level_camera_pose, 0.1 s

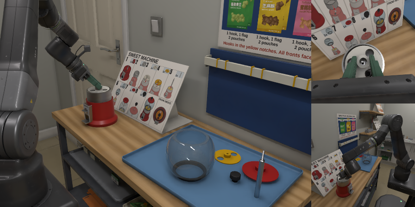R -251 390 1190, 63 75 21, 31 0 -95, 29. Base. Camera 560, 0 37 93, 100 0 0
R437598548563575521531500405029 B500500500

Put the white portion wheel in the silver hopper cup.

R437598548564574521530501405000
